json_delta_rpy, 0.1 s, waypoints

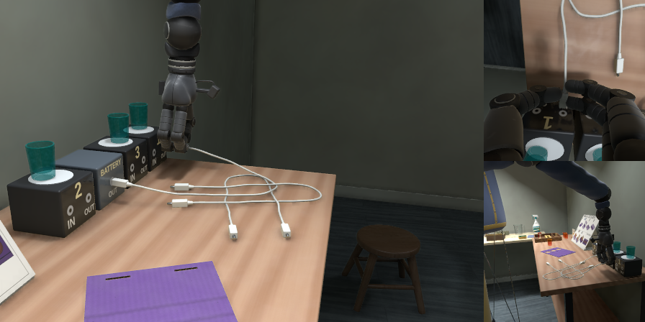R 841 96 56, 5 2 -100, -58 82 -1, 4, tips 0 -15 158, 15 10 159, -15 13 160. Camera 11 694 365, 68 -66 -31, -69 -72 2

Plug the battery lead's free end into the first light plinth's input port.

{"arm": {"position": {"x": 1.0, "y": 4.4, "z": -14.1}, "rotation": {"roll": 0.1, "pitch": 0.0, "yaw": 0.1}, "grip": 0.00, "thumb": {"thumb_x": 0.0, "thumb_y": 20.0, "thumb_z": -13.9}, "index": {"index_x": 0.0, "index_y": -15.4, "index_z": -9.3}, "middle": {"middle_x": 0.0, "middle_y": -19.1, "middle_z": -11.0}}}
